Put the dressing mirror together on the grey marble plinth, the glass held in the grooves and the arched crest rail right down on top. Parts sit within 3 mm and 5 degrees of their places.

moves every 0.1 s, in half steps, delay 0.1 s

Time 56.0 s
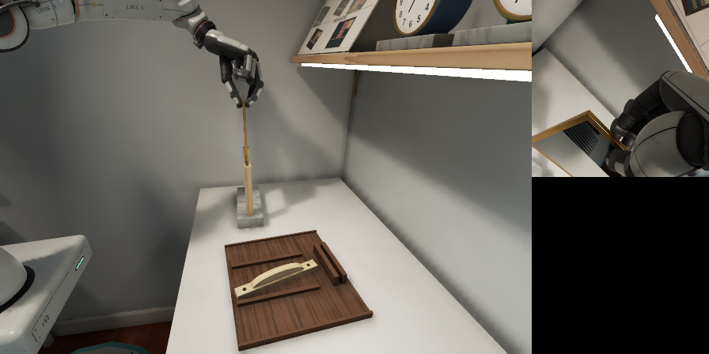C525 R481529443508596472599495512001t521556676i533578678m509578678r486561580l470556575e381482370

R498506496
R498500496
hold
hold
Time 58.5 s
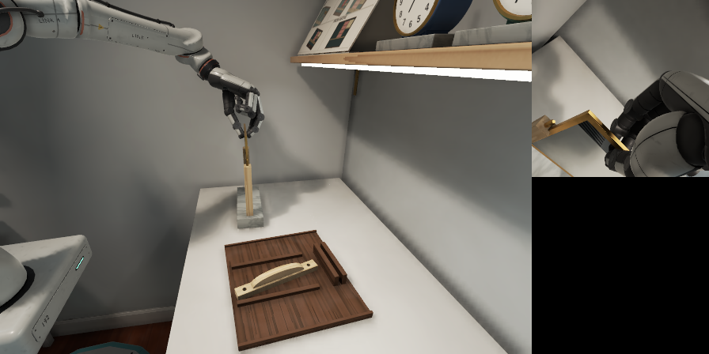C525 R481555443508596472599495514001t521556676i533579678m509578678r486561580l470556575e381482370

R498560499
R498550499
R498540496
R498526496
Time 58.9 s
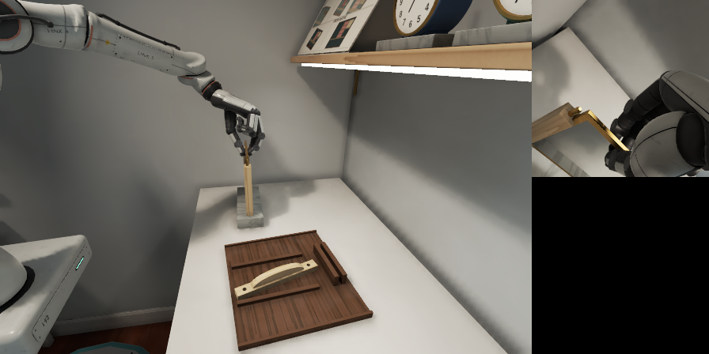C525 R481570443509596472599495514001t521556676i533578678m509578678r486561580l470556575e382483372

R497520498
R498512499
R498506499
hold
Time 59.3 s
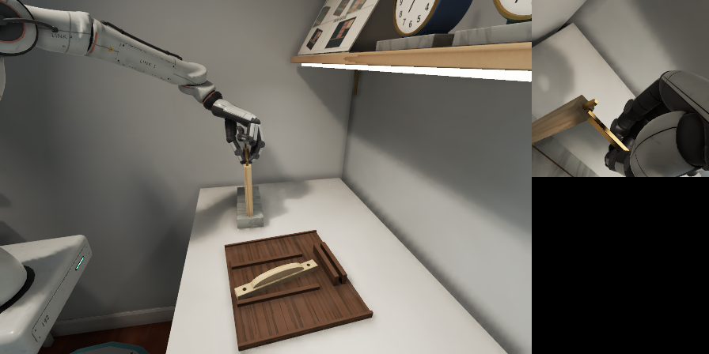C525 R481574444509596472599495514001t521556676i533578678m509578678r486561580l470556575e383483372

hold
R499498497t501520493i498491496m499490495l500499501
Rt500507498i499497499m500496498
Rt500499500i500501500m500501500l500501500
Rt500499500i500501500l501501500
Rt500498500i500502500m500502500
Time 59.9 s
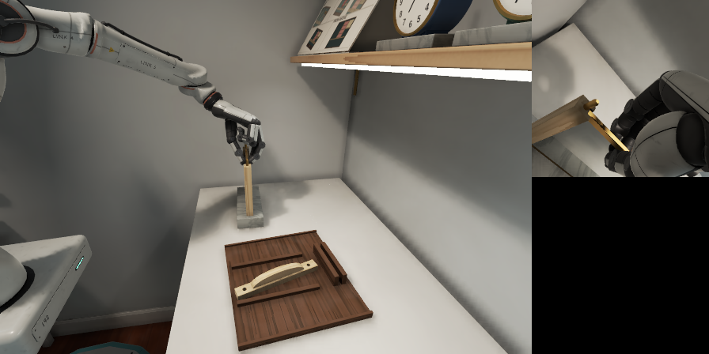C525 R481574444509596472599495514005t521554677i533580678m509580678r486561579l469556575e383483372

Rt500498500i500502500m500502500l501500500
Rt500494500i500506500m500506500r500499502l501500502
Rt500492500i501508500m500508500
Ri501505500m500506500r500497508l500501505
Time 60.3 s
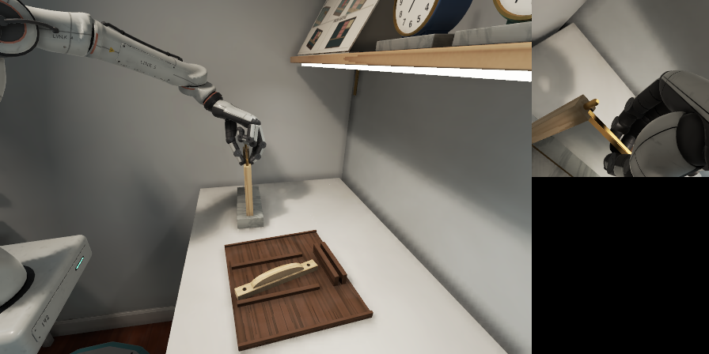C525 R481574443509596472599495514019t521547677i533587678m509587678r486560581l469556576e383484373

Rr500498505l500500505
Rr500498509l501500505
Rr500499507
Rr500499506l501500502
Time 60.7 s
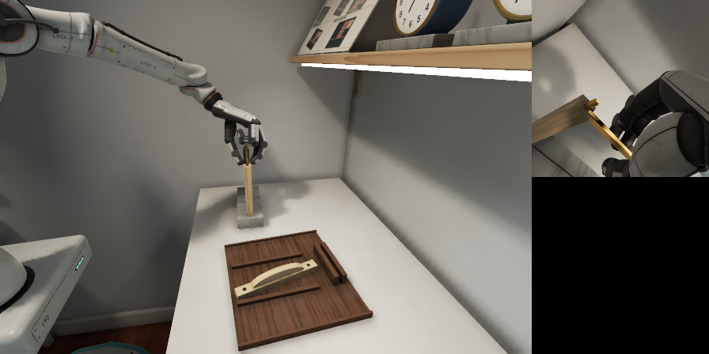C525 R481574443509596472599495514022t521545677i534588678m509588678r486557592l469556582e383484373

Rl500500502
hold
Rr500500501l501499502
hold
Rt500497500i500503501m500503500
R498494496t500492500i500508501m500508500
R498486496t500488500i500512500m500512500
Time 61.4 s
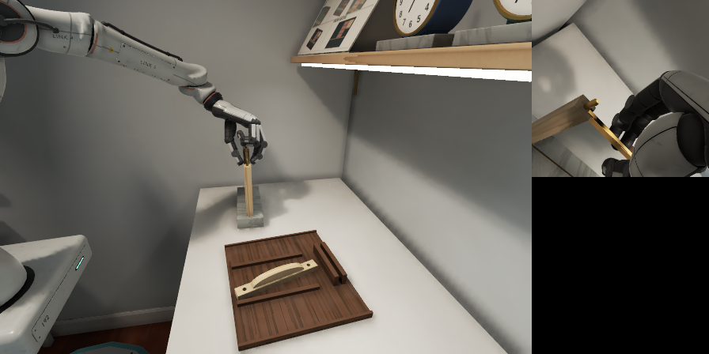C525 R481574443509596472599495514027t521542677i534591678m509591678r486557594l470555585e383483372

R499472497
R499462494
R500450481503504499500
R502440465506510499500
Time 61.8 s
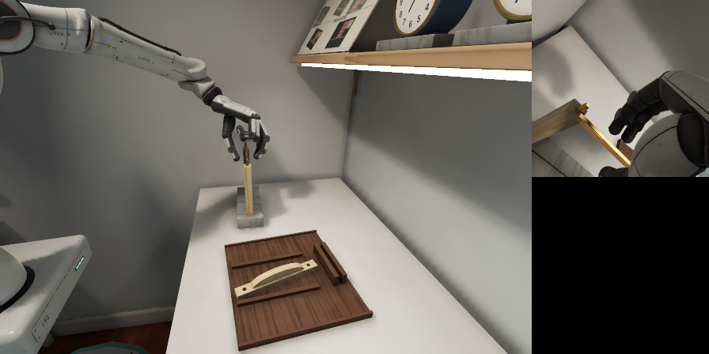C525 R481568443509596472599495513046t521533677i534600678m509600678r486557594l470555585e382482370

R505434438508518496500
R507438416511524495500
R510452401512530496500
R515470390511536498500
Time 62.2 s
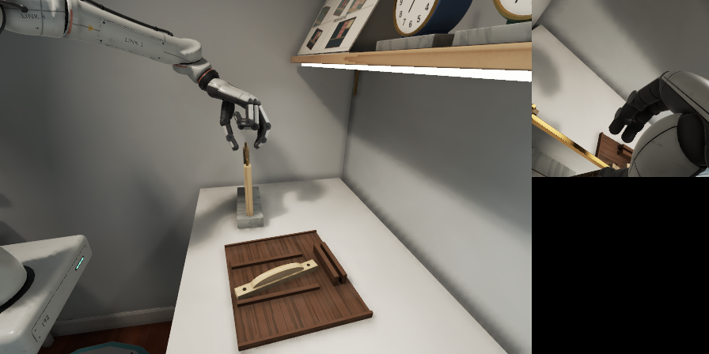C525 R483555429508597478600491498046t521533677i534600678m509600678r486557594l470555585e376476359

R519500388510542499500
R523524388508546498500
R529546394506546499500
R532562401503546502500
